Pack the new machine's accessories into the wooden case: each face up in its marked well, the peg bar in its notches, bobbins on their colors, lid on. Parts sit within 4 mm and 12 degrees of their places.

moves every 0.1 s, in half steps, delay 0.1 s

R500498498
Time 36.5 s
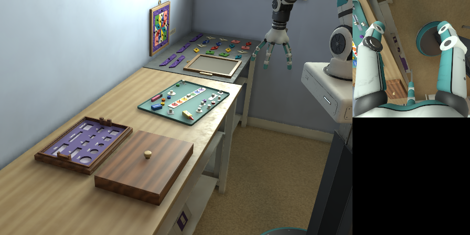C528 R614640651500600500504500400158t500410647i585472647m553573647r447573647l415472647e634506582

R500502498
R500514498e500514500
R500528498e500530498
R500540498e500542500
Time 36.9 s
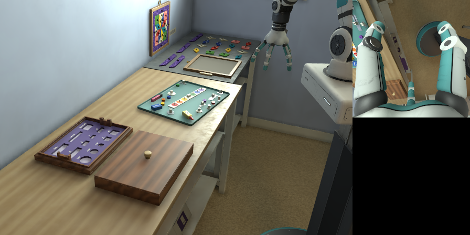C528 R614643651500600500504500400158t500410647i585472647m553573647r447573647l415472647e634507582

R500548500e499546506
R500548500e499544506
R500542498e500540502
R500538498e500538498
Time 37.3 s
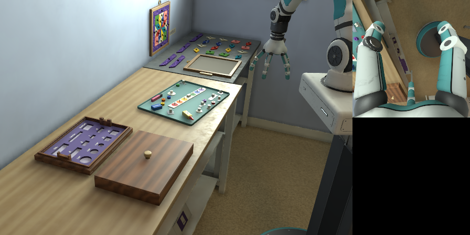C528 R614653652500600500504500400158t500410647i585472647m553573647r447573647l415472647e634516583

R500538498e500540498
R500540498e500542498
R500540498e500542498
R500540498e500542500
